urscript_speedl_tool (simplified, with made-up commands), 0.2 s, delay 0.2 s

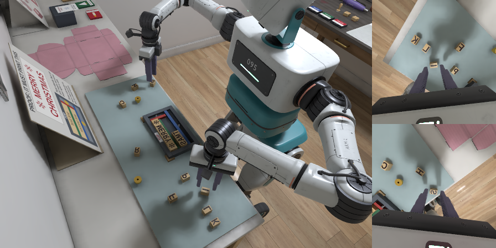R -105 762 941, 0 100 0, 29 0 96, 40. L 119 762 408, 0 100 0, -97 0 22, 40. Base. Camera 1626, 5 75 65, 100 -7 0

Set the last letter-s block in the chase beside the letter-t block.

right: speedl(in_tool([0.000, 0.001, 0.056, 0.00, 0.00, 0.00]), a=5)
right: rq_move(175)
left: speedl(in_tool([0.000, 0.000, 0.000, 0.00, 0.00, 0.00]), a=5)
left: rq_move(174)
set_base([0.000, 0.000, 0.00])
